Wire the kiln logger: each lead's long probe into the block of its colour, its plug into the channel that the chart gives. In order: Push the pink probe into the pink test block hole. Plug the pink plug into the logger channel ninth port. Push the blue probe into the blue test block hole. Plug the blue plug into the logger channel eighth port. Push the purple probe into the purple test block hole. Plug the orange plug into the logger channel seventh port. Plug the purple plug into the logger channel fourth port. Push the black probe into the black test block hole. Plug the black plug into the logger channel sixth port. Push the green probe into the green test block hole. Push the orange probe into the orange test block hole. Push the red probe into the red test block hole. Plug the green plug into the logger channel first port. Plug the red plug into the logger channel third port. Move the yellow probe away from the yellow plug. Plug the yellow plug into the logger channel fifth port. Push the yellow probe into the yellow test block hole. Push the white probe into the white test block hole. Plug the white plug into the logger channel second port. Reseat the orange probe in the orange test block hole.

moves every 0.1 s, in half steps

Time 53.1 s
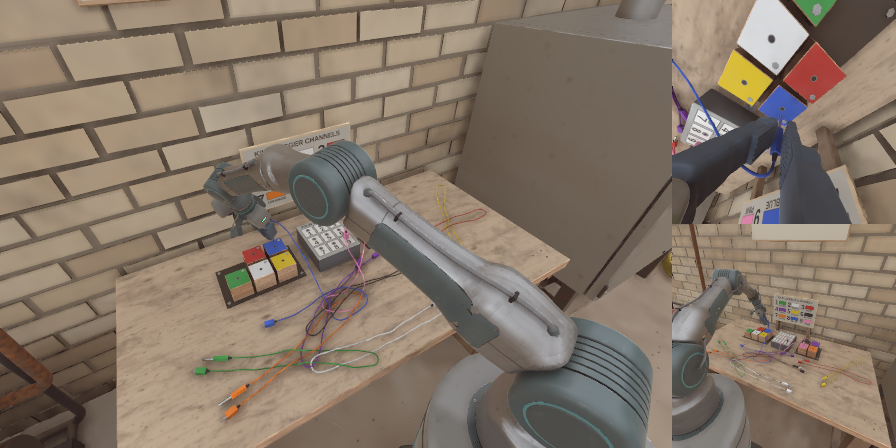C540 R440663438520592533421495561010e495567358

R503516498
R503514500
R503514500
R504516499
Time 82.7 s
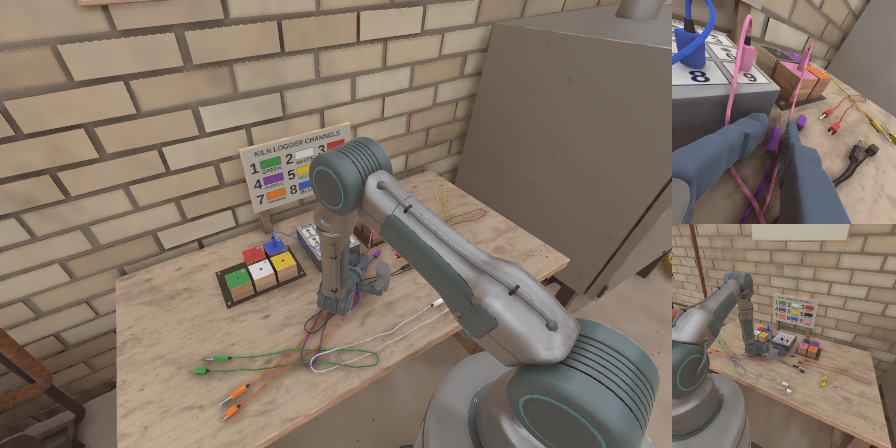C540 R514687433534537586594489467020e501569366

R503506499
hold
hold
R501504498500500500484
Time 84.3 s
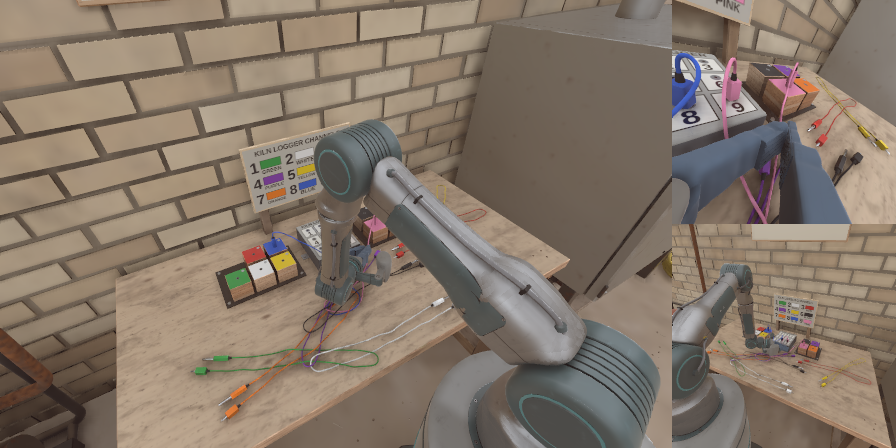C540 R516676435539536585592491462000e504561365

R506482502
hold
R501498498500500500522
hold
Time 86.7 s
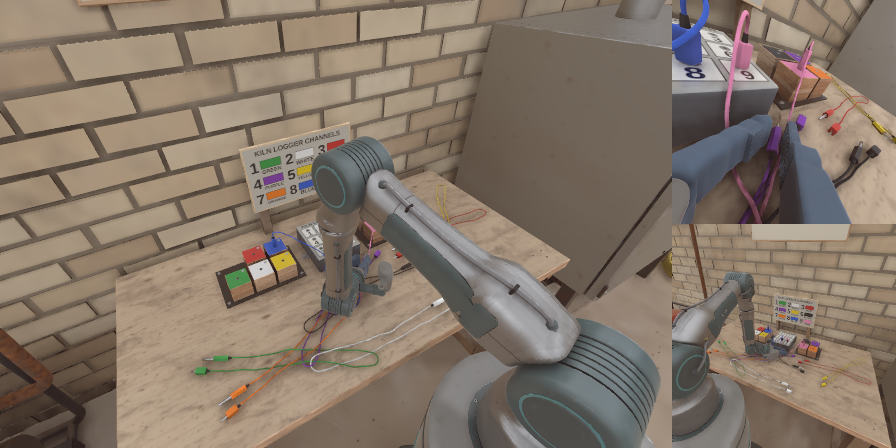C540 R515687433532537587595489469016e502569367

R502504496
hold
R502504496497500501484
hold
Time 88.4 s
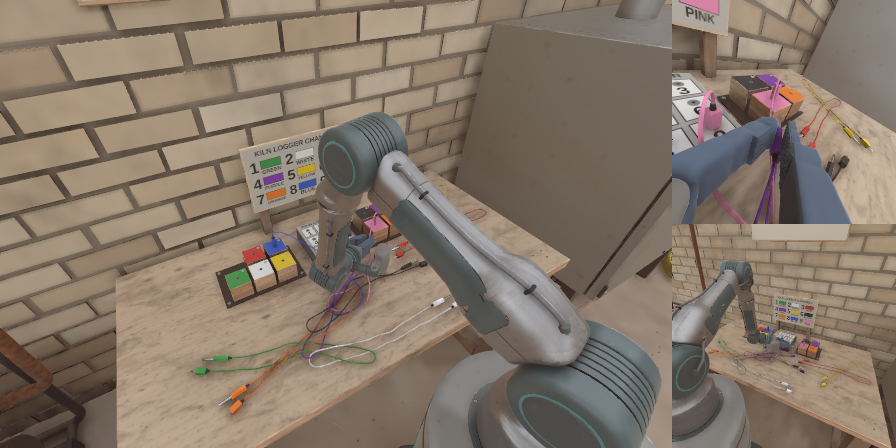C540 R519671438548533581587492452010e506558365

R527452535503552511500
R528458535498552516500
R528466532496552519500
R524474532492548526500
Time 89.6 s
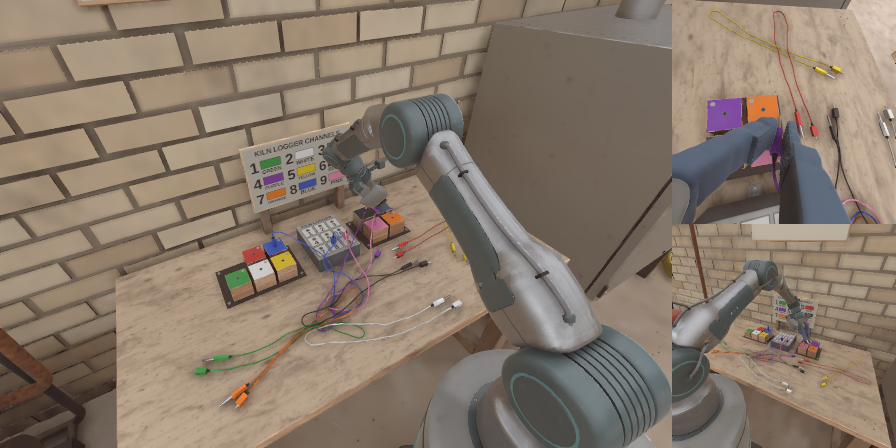C540 R532657461551586506508502400010e530556379

R511494539490524553500
R510496539491520554500
R509498540493518554500
R508496542496516554500
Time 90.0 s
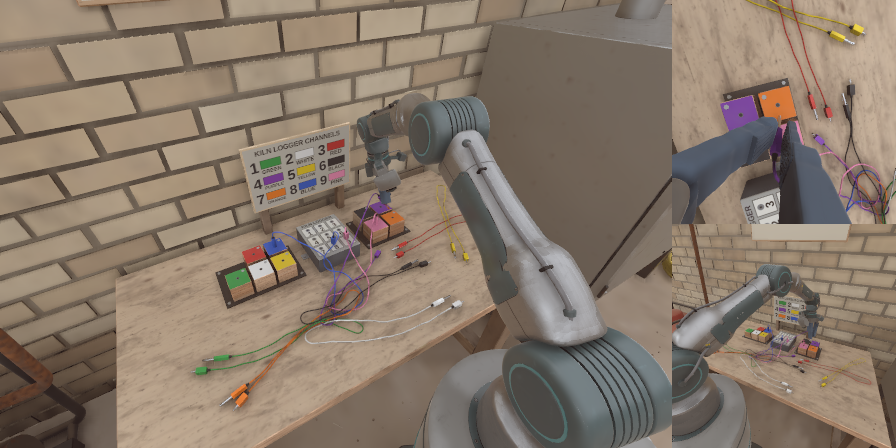C540 R534656470516599495494496400010e543559385

R507498542499514556500
R506500540501512556500
R503500538504510554500
R501502534506508548500
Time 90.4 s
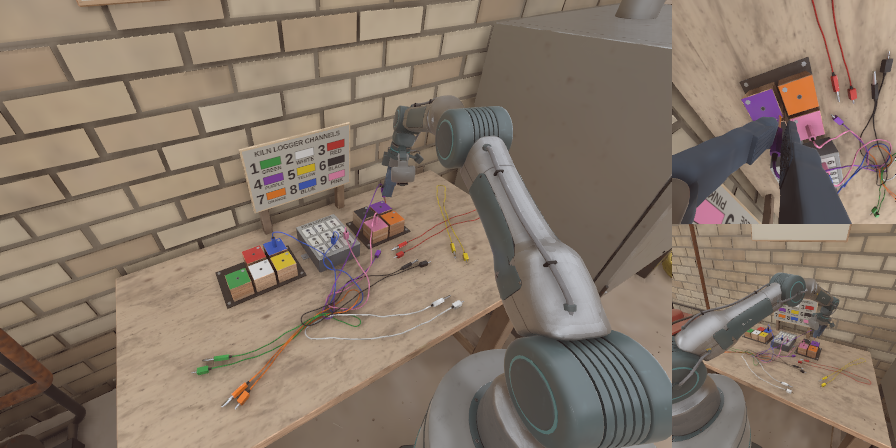C540 R535656478482598495488493401010e557565390

R501504530506506538500
R499510524505504526500
R499512520504502516500
R498510512
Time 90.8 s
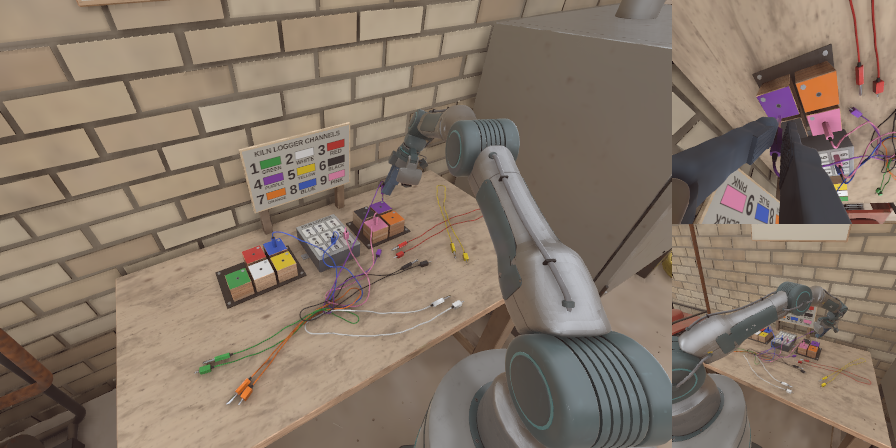C540 R535659485462592500487494401010e563571393

R499504504
hold
hold
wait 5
R497496494
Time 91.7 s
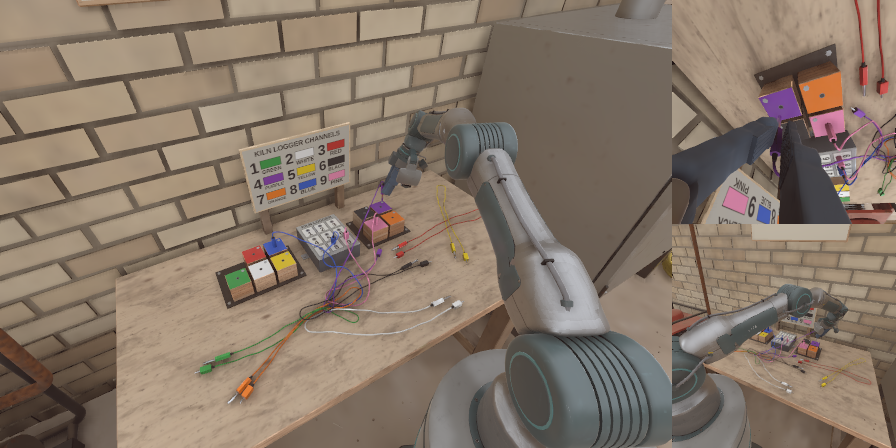C540 R535659486462592500487494401010e563573394

hold
hold
hold
R499506496
R498516498
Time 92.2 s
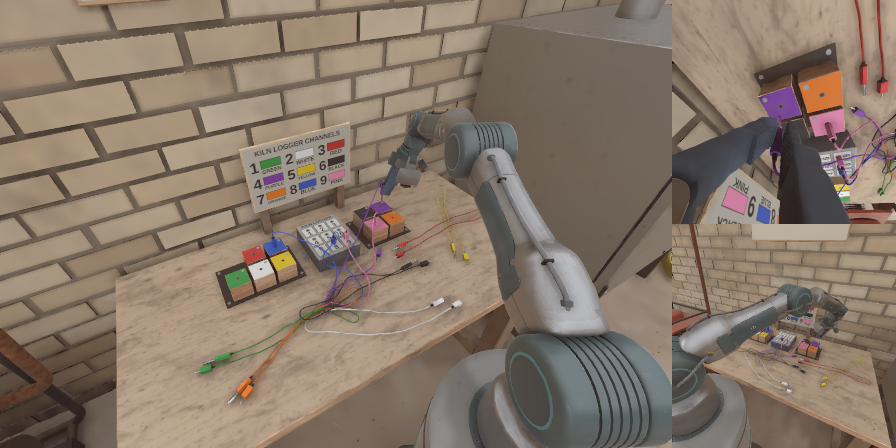C540 R535660486462592500487494401010e563573394

R498522498
R497522496
R499518496
R499514496
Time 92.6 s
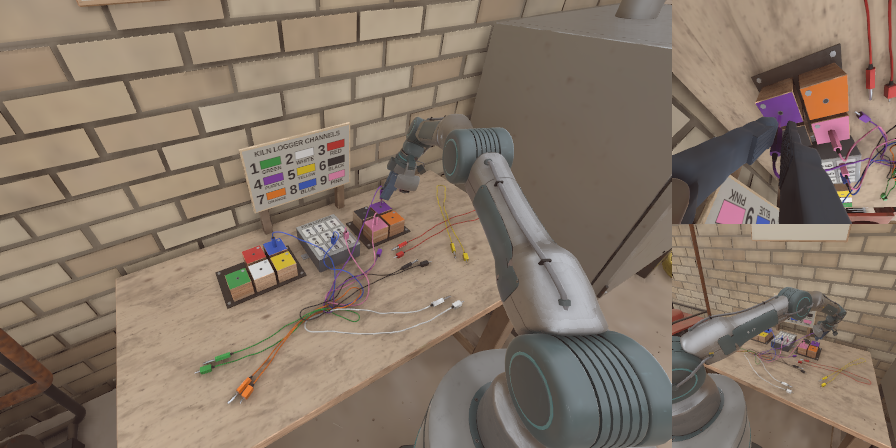C540 R534665486462592500487494401010e563577395

R501514496
R499516494
R499514494
R499512496502500500510
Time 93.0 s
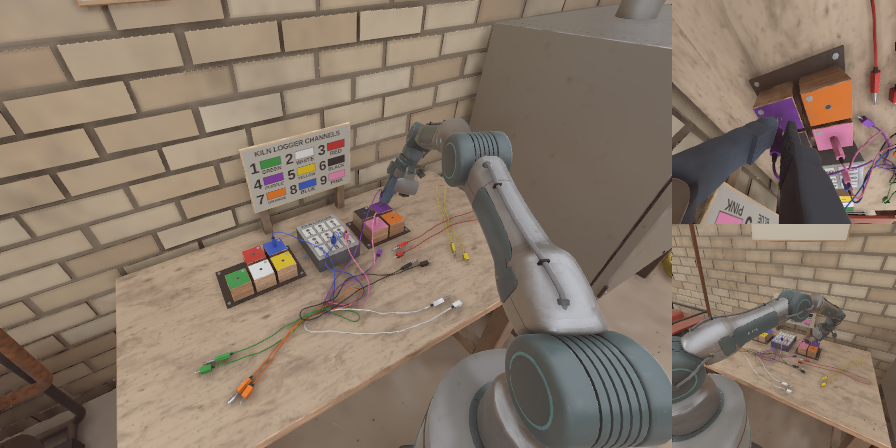C540 R535668486462592500487494401010e563579395

R499506496502500500506
hold
hold
hold
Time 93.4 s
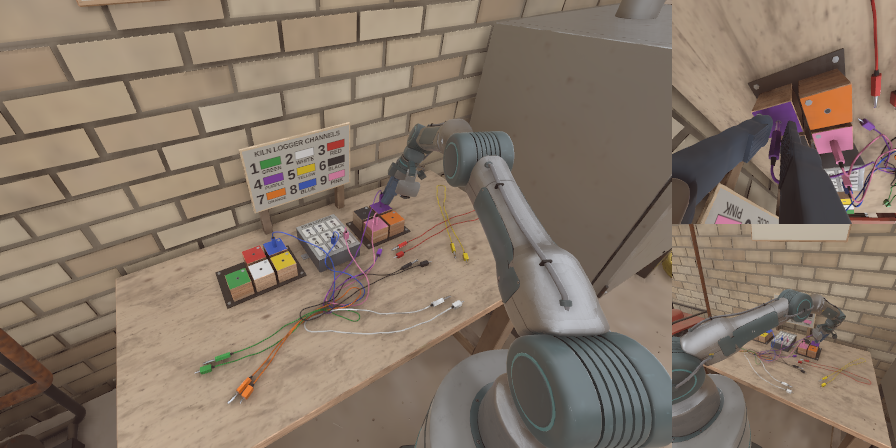C540 R535669486462592501487495401016e563579395

hold
R501494496500500498500
R499488496498500488500
R494484497497500476500
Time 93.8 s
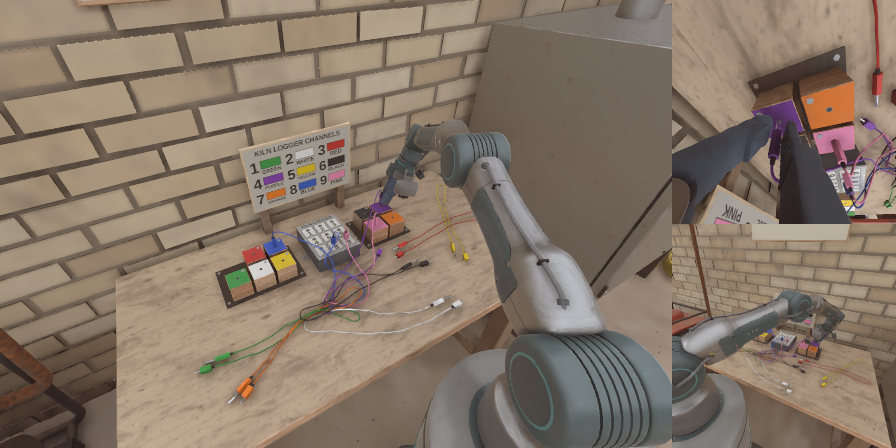C540 R534670486465594500487495401016e562579395

R490482497496498468500
R489482495496498468500
R493482495496498470500
R493482495499500474500
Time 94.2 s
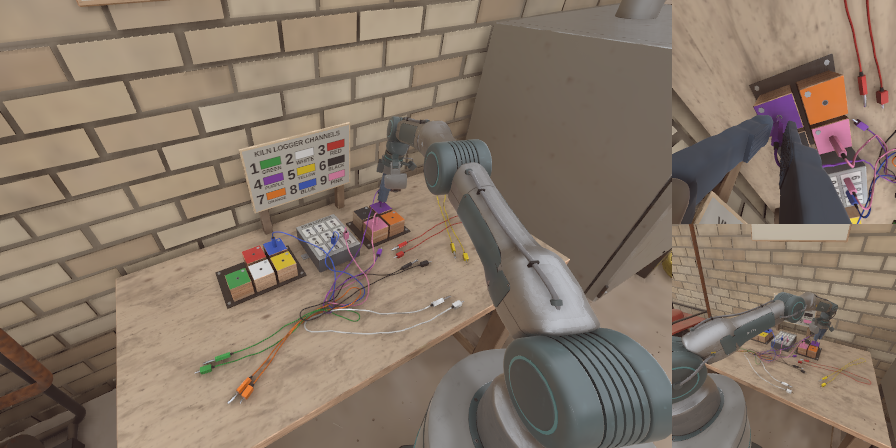C540 R533666486485599496487494401016e554584395

R495488495500500484500
hold
hold
R499496494500500500484
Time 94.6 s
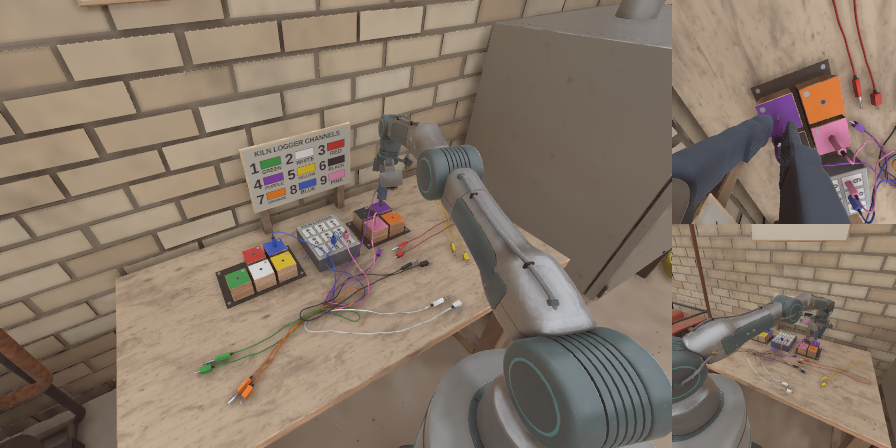C540 R532665486492600496486495401016e552586395

R499496494
hold
hold
hold
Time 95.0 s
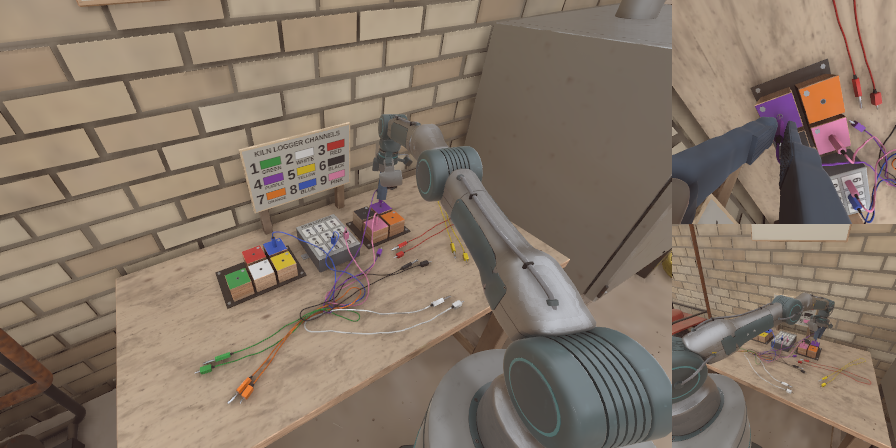C540 R532665486492600496486495401010e551586395

hold
R501498494
R501508492
R501518492
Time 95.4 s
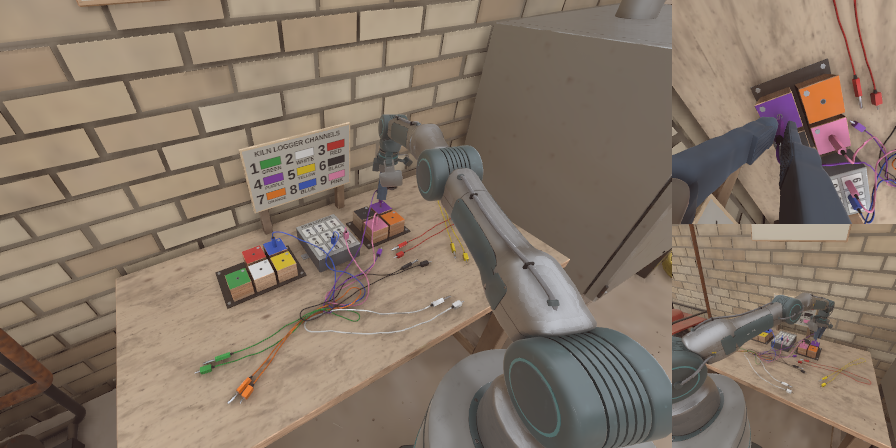C540 R532665486492600496486495401010e552586395

R501528490
R501538490
R498548486
R496548486
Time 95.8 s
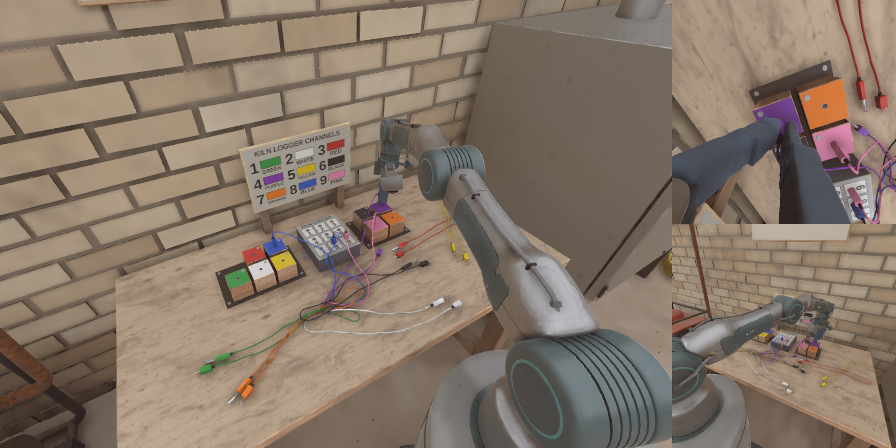C540 R533668486492600497486496401007e552586395

R496546486
R496548484
hold
hold
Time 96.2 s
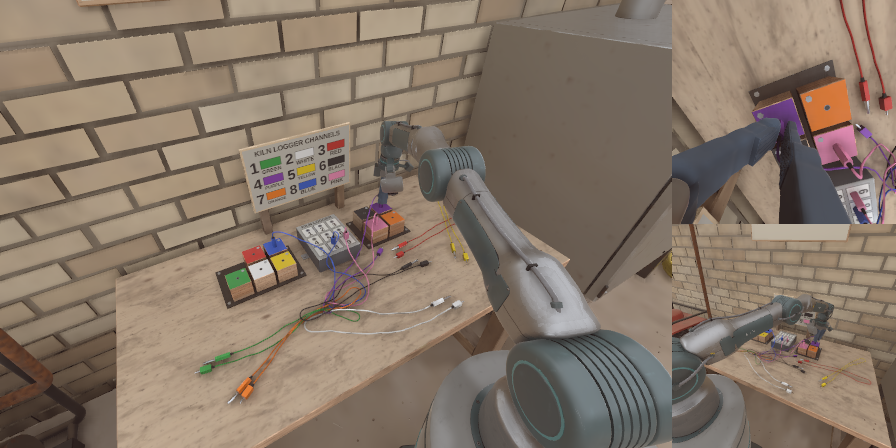C540 R533670486492600498486497401007e552586395

hold
R496522488
R499506492494498499512
R499502494
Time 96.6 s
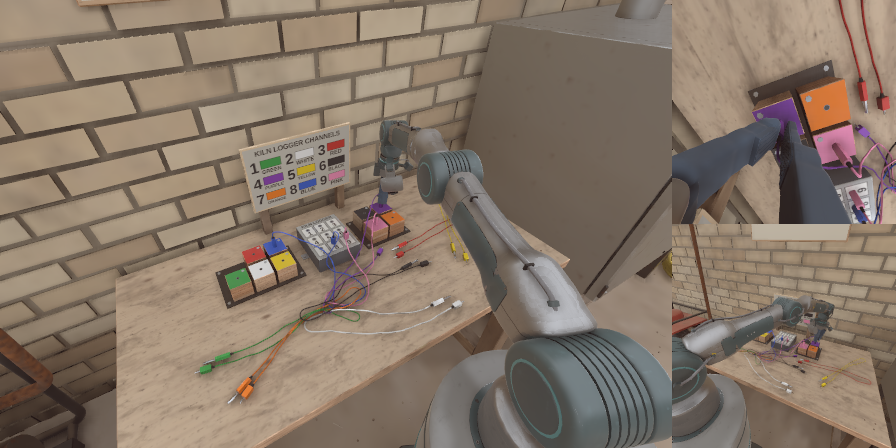C540 R533670486492600497486496401007e552589396

hold
hold
R501494492
R501490492
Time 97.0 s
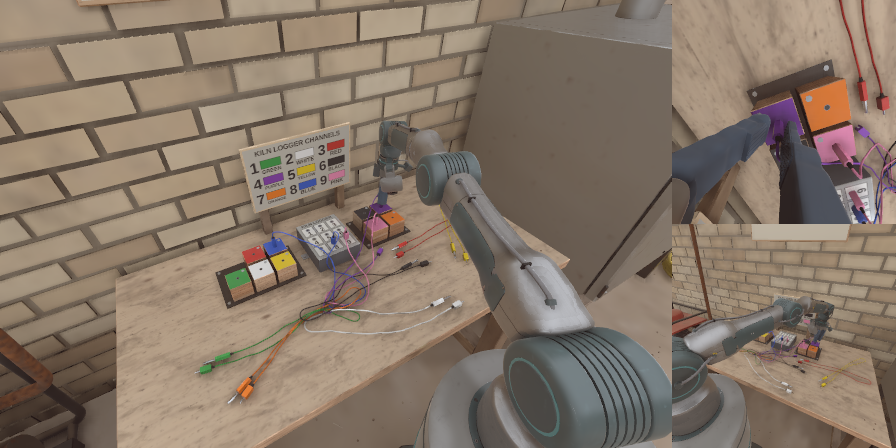C540 R533670486492600495487494401019e552590396

R501482492
R501466492
R501448488
R498428484
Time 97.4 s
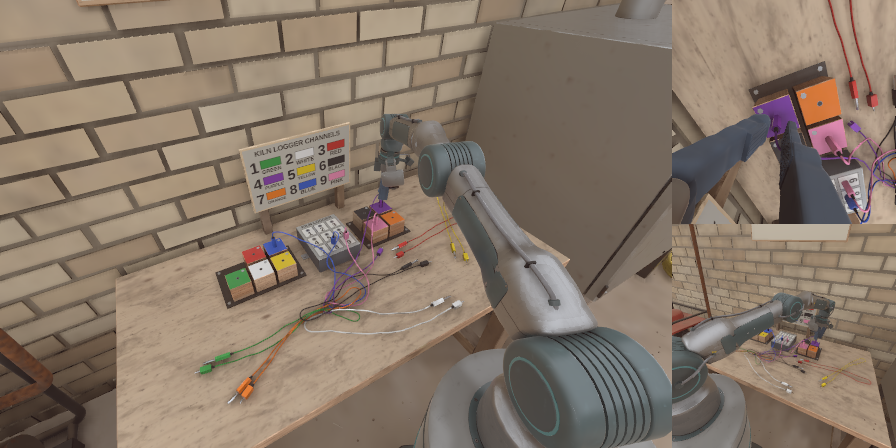C540 R533663485492600496487495401019e552584395

R493418477500502502500
R476424452493512509500
R459440424484522516535
R448458409477530522500
